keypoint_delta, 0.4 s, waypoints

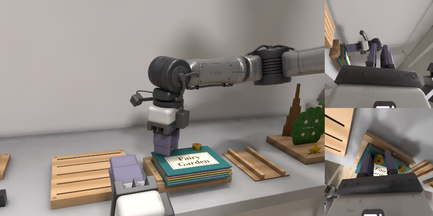R 20 276 620, 0 100 0, 48 0 88, 31. L -50 207 378, -31 -42 85, 14 -91 -40, 13. Base. Camera 343, 1 28 96, 100 -4 0

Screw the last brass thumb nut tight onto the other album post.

R500500500546499497455500501 L500500500 B500500500
